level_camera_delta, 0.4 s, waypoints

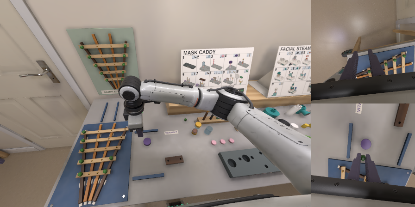R -72 448 252, 1 100 0, 11 -1 -99, 14. L -484 347 78, 0 100 0, -4 0 100, 30. Base. Head -7 45. Camera 543, 0 71 71, 100 0 0

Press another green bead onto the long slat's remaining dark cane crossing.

R399521509501514501486 L500500500500500500500 B500500500
